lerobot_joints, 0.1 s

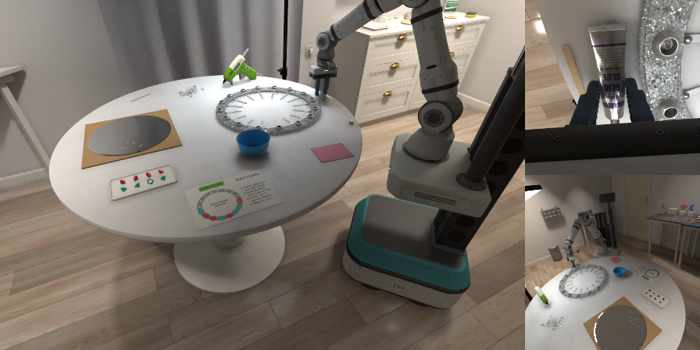R joints 21 21 107 0 52 -150, 523 -180 30, 1 0 -100, 78 62 1, 30. Torso joints 270. Base. Camera 260 1097 557, 32 -72 -62, -92 -39 -2
{"j1.pos": 21.5, "j2.pos": 21.1, "j3.pos": 106.7, "j4.pos": 0.5, "j5.pos": 51.8, "j6.pos": -150.4, "grip.pos": 27, "t1.pos": 270.2, "forward.pos": 0.0, "left.pos": 0.0, "turn_left.pos": 0.0}

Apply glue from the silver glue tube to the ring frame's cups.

{"j1.pos": 21.2, "j2.pos": 22.0, "j3.pos": 107.5, "j4.pos": 0.1, "j5.pos": 50.2, "j6.pos": -151.0, "grip.pos": 25, "t1.pos": 270.2, "forward.pos": -0.3, "left.pos": 0.0, "turn_left.pos": 0.0}
